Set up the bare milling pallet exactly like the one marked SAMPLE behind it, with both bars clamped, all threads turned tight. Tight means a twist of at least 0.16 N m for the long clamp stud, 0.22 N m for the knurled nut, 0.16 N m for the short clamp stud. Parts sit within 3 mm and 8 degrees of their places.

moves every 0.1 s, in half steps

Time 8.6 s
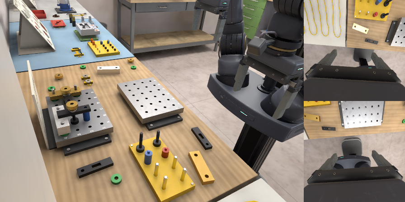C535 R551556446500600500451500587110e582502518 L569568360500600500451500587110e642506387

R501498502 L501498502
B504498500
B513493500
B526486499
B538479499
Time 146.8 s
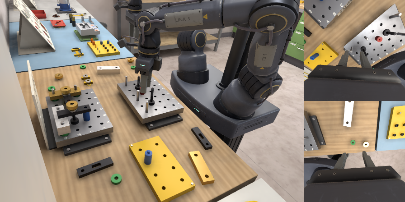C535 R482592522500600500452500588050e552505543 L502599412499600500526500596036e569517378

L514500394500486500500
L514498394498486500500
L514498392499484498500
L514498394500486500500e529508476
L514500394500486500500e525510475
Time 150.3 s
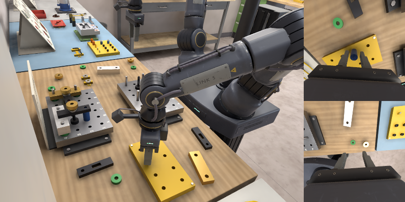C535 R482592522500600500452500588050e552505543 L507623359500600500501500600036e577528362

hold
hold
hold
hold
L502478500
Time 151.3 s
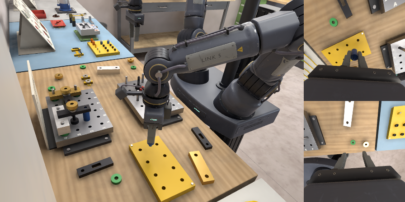C535 R483592522500600500452500588050e552505543 L509610369500600500502500600021e581522366

L516492603500504500500
L517496605500504500500
L515496605500504500500
L515496605500504500500
L516496603502504500500
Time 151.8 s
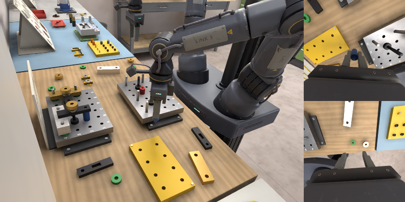C535 R482592522500600500452500588050e552505543 L513609396500600499506501600021e579516374

L517496605502504500500
L516496603
L516496601500504498500e470498523
L515496596e468500523
L516498586500504500500e468498523
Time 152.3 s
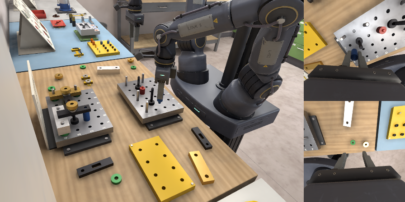C535 R482592522500600500452500588050e552505543 L516609423501600499509501600021e573514381

L511508563e471500518
L507518537
L504516516
hold
hold
hold
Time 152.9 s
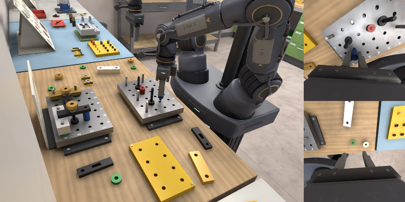C535 R482592522500600500452500588050e552505543 L517612430500600500510500600021e567515384

hold
hold
hold
L502500499
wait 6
L502504500
L502508500
L502510500
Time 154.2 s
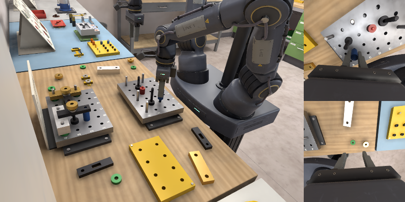C535 R482592522500600500452500588050e552505543 L517613430500600499510500600021e567515384

L502510500501500502500
L502514500
L504518499
L504514499
hold
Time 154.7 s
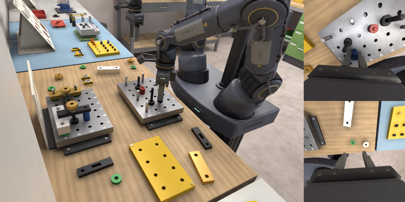C535 R482592522500600500452500588050e552505543 L517617430499600500510500600021e565516383

hold
L502498500500500498510
L502498500500500498509
hold
hold
hold
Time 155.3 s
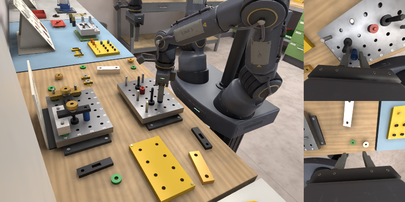C535 R482592522500600500452500588050e552505543 L517617430500600500510500600030e565516383

hold
L502496499
L504478499
L502454499
L499432494
L496422483500500500515
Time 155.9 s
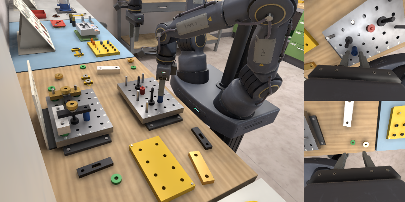C535 R482592522500600500452500588050e552505543 L517608429500600500510500600030e570514383

L485438453
L474460422500498500500
L467482401500496500500
L466494395
L466500397498498500500
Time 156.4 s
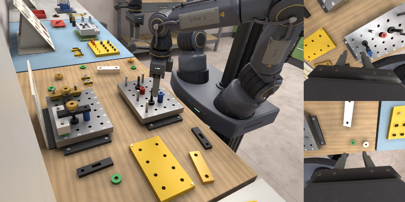C535 R482592522500600500452500588050e552505543 L510599410500600501508499600045e577514379

L464500394498496500500e495522468
L464500394e492526467
L464500394500496502500
L466500397
L466498397498496500500
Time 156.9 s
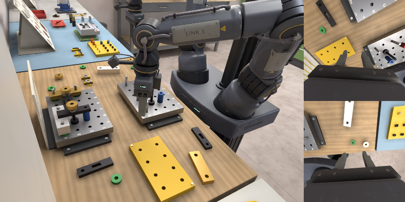C535 R482592522500600500452500588050e552505543 L500599382500600501506499600045e575520371

L464498394
L464500396
L464500394500496502500
L465502399
L470516412
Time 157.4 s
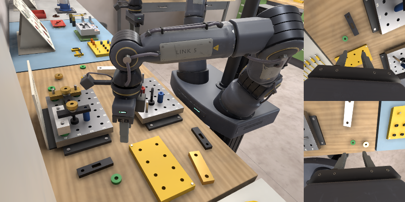C535 R482592522500600500452500588050e552505543 L490599355500600501503499600045e567529365

L478536431498498500500
L488554458e478542480
L494566484
L499570498
L502570500
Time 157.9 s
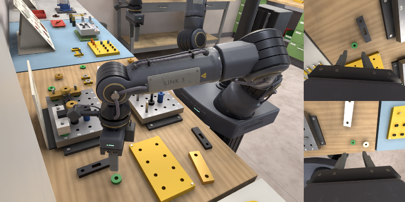C535 R482592522500600500452500588050e552505543 L486613345501600500502500600045e561539361

L504564501
L502548500
L501528502
L501510502
L502500500
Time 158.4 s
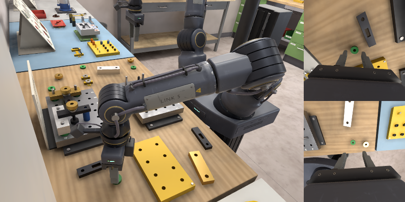C535 R482592522500600500452500588050e552505543 L486624345500600500502500600045e560543359

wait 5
L501498502
hold
hold
hold
L501514502
L500530502
L500538502
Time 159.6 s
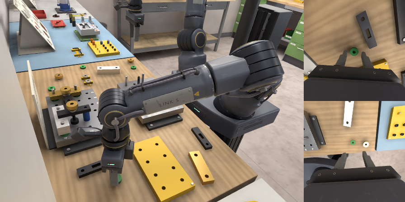C535 R482592522500600500452500588050e552505543 L486629345500600500502500600045e559544359

L502530500
L502516500
L502506500
L502500500
L502498500500500500460
L502498500500500500460
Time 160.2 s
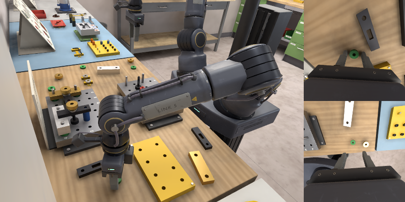C535 R482592522500600500452500588050e552505543 L486632345500600500502500600045e558546358

L502498500500500500460
hold
hold
L502498500500500502467
hold
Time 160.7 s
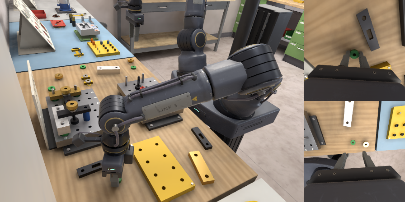C535 R482592522500600500452500588050e552505543 L486632345500600500502500600028e559546358

L502498500500500500500
hold
hold
hold
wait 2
L502478500
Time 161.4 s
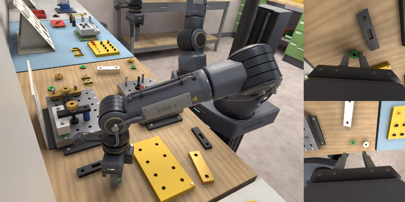C535 R482592522500600500452500588050e552505543 L486632345500600500502500600028e558546358

L503456503
L504436516e515474506
L511432531
L519444558500502500500
L525460584
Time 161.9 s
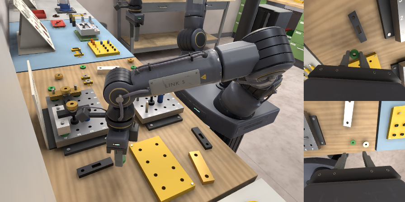C535 R482592522500600500452500588050e552505543 L489617354500600499503501600028e563537361

L526472597500504500500
L528476597502504500500
L530476598502504499500
L530476598500504498500
L529476600500504500500
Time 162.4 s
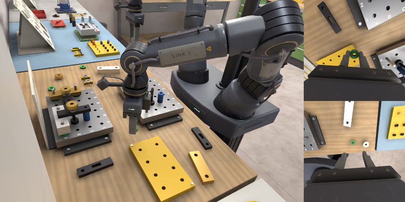C535 R482592522500600500452500588050e552505543 L496611379500600499506501600028e568526368

L529476602500504500500
L529476600
L528478597502504500500e504480524
L527478591502504500500e503484521
L527482585
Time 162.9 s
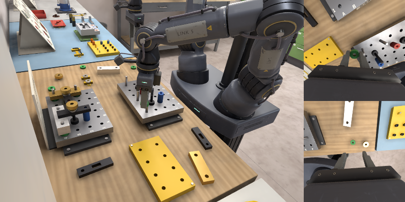C535 R482592522500600500452500588050e552505543 L503606404500600500509500600028e570519375

L518496560500502500500
L511510538
L507512514
hold
hold
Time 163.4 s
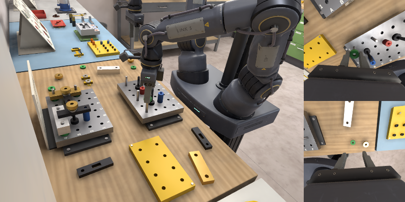C535 R482592522500600500452500588050e552505543 L505607411500600500510500600028e568518378

hold
hold
hold
hold
L502500499
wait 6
L500504500
L500510500500500498500
L502512500
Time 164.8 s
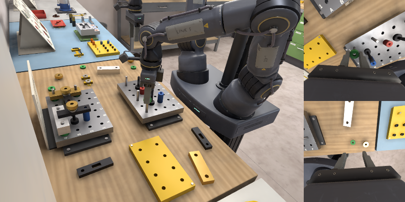C535 R482592522500600500452500588050e552505543 L504608411500600500510500600028e568518378

L502512500
L504518501
L504526501
L502534500
L500536498
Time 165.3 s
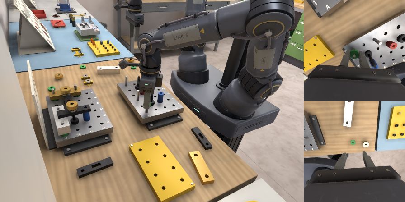C535 R482592522500600500452500588050e552505543 L504614411501600500510500600028e565520377

L502536499
L504532501
L502518500
hold
hold
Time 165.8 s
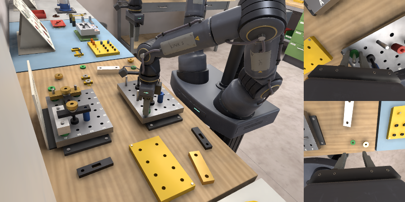C535 R482592522500600500452500588050e552505543 L504621411501600500510500600028e562522377

hold
R485504486500500502494 L502500499500500502510
R466512471 L502496500500500502509
R446518452500500502500 L502478500
R434522443499498504500 L502456499500500500522
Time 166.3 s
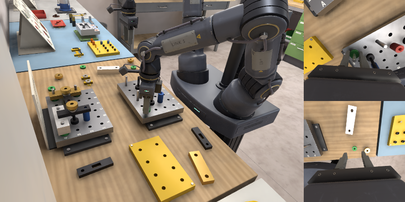C535 R474595515500600500452500588044e544504538 L504618411500600500510500600028e563522377

R425524436497498505500 L508436492e533482498
R420526431497498505500 L517424481
R420526431497498505500 L532434461
R420526431497498505500 L548450438
R418526431497500505500 L561464420
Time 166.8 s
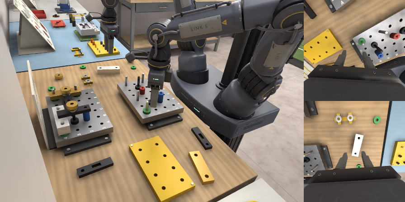C535 R452603497496600497450500587044e522505521 L512602401500600500510500600050e578515376

R420526431499500506500e428528433 L563474419
R420526431497498505500e430534433 L566476417
R420526433497498505500 L564476417
R418526432497498505500 L566476415
R418526432497498505500 L564478417
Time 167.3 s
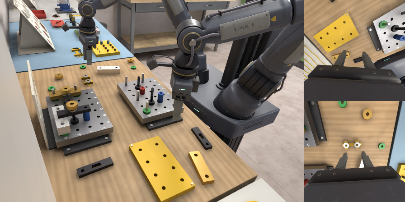C535 R431610479493600495449500586044e504515505 L528596379500600500510500600050e599509379

R416526432497498505500 L560478422
R418526431497500505500 L554480431
R418528432499500506500 L542484446
R418526432499498506500 L530488462
R421524437497498505500 L514494483
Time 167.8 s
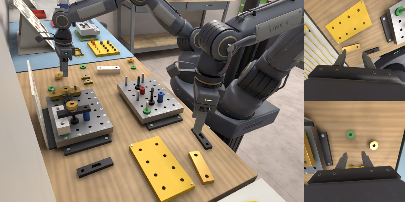C535 R409617461490599494448500585044e487533491 L539592364500600500510500600050e609506386

R426526441497500505500
R447528456
R471528474
R488516491
hold
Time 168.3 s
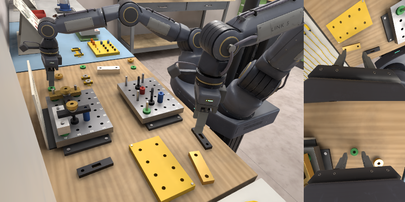C535 R399624453488599493448500586044e479552484 L539592364500600500510500600050e609506386

L502498500
R501498502 L502498500
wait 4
R503498503
L501498502
hold
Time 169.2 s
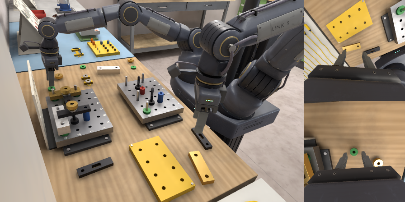C535 R399624453488599493448500586044e479551484 L539592364500600500510500600050e609506386

hold
hold
R500516500500498502500
R500532498
R500538498
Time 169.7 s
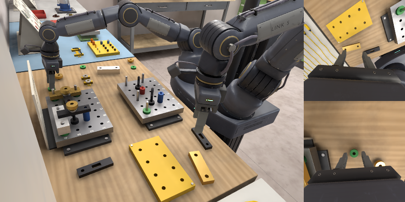C535 R399628453487599492447500585044e479552484 L539592364500600500510500600050e609506386

R500530498
R502518500
hold
hold
R502498500500500500460
R502498500500500500460
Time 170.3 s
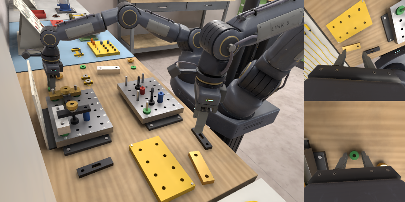C535 R399632453487599492447500585044e478554484 L539592364500600500510500600050e609506386

R501498502500500500460
R501498502500500500461
hold
hold
hold
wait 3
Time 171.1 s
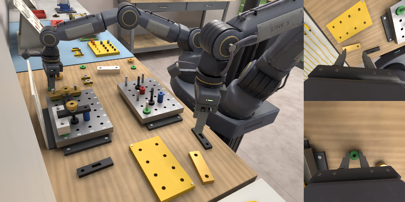C535 R399632453487599493447500585029e478555484 L539592364500600500510500600050e609506386

R508476502
R518458500
R549450502500498500500
R582464504
R604466505500496500500
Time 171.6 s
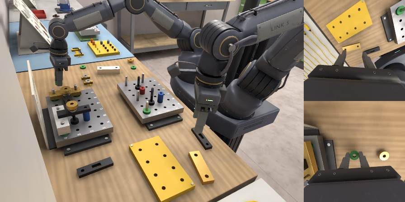C535 R411623453487599492447500585029e485540486 L539592364500600500510500600050e609506386

R610470506
R610470506500498498500
R610470504500496498500
R610470504 L501500502
R608470506500498498500
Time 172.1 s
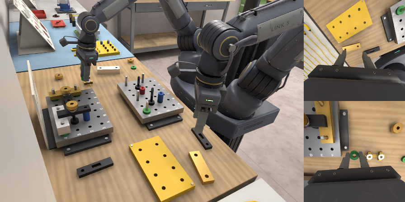C535 R439615454487599492444500583029e503517492 L539592365500600500510500600050e609506386

R608470506500496498500
R610470506
R610470504500498498500
R610470504500498498500
R604472505500496498500
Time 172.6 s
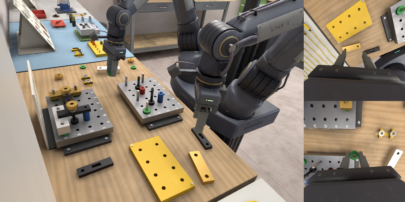C535 R467608455488599491442500581029e520505502 L539592365500600500510500600050e609506386

R596474505
R571490503500498500500
R545506503
R520510503
hold
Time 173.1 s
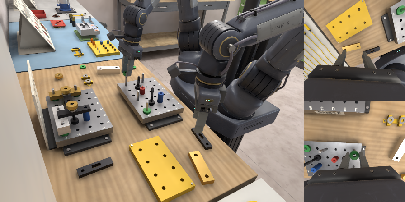C535 R480607455488599491441500581029e528502509 L539592364500600500510500600050e609506386

hold
R502498500
hold
hold
hold
hold
R500500502
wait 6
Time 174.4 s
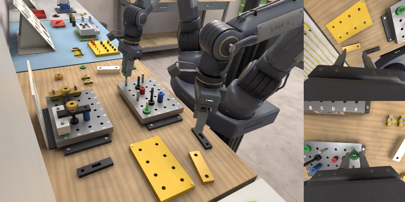C535 R480607455488599491441500581029e528502509 L539592365500600500510500600050e609506386

R502506500
R500512498
R500512500
R500510500
R501516502
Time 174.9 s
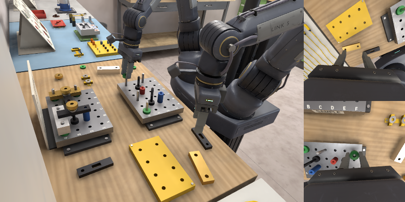C535 R480610455488599491441500581029e527503507 L539592365500600500510500600050e609506386

R501526502e492504475
R502534500
R502538500
R501536502
R501532502
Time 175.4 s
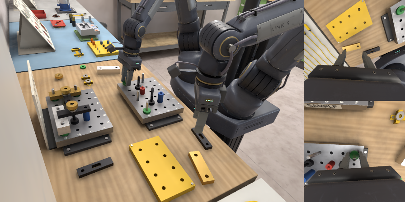C535 R480619455488599491441500581029e524504501 L539592364500600500510500600050e609506386

R501518502
hold
hold
R501502502500500498510
R501502502500500498508
hold
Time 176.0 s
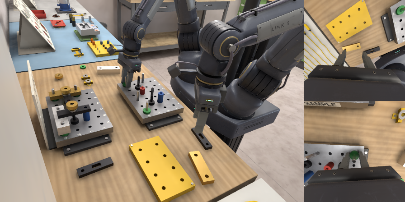C535 R480621455488599491441500581029e522505499 L539592365500600500510500600050e609506386

hold
hold
hold
R502488500
R502466500
R499442504
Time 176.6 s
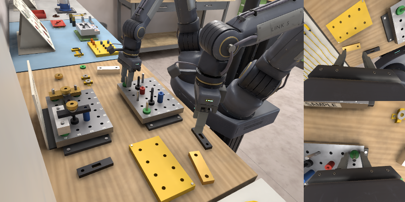C535 R480618455489599491441500581037e524504501 L539592364500600500510500600050e609506386

R493426511
R473432524502500500507
R450454545502500499500
R429476563503500495500
R423492570503502495500
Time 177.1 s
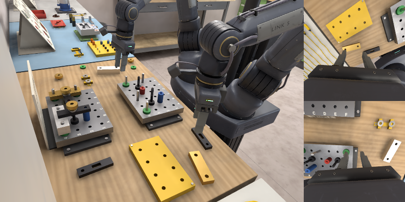C535 R471604463490599492441500581037e526503511 L539592365500600500510500600050e609506386

R420498573503502495500
R420498573503502497500
R420498573503502497500
R420500573505502497500
R420500573505502497500
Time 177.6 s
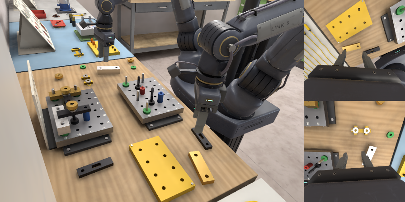C535 R450604482494600496442500582044e516507511 L539592365500600500510500600050e609506386

R418500573503502497500
R421500571503502497500
R421498571503502497500
R423500572503502497500
R425506570503502497500
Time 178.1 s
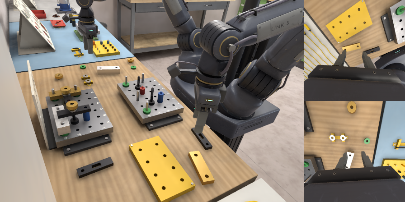C535 R428604501498600498444501583044e501516510 L539592365500600500510500600050e609506386

R437522557
R457542539502500499500
R478558521
R491566510e474530489
R500564502
